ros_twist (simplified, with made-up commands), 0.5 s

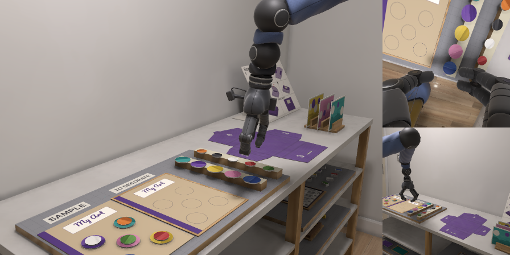R 418 -685 144, 9 -5 -99, -35 -93 2, 48, tips 0 -37 162, 15 34 160, -15 34 160. Base. Camera 544 315 495, 4 -96 -28, -100 -4 0

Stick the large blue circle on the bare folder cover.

twist: {linear: {x: -0.020, y: -0.017, z: -0.088}, angular: {x: 0.07, y: 0.16, z: -0.01}}
gripper: {position: 0.048}
thumb: {thumb_x: 0.000, thumb_y: 0.002, thumb_z: -0.004}
index: {index_x: 0.000, index_y: 0.000, index_z: 0.000}
middle: {middle_x: 0.000, middle_y: 0.000, middle_z: 0.000}
cmd_vel: {linear: {x: 0.000, y: 0.000}, angular: {z: 0.000}}
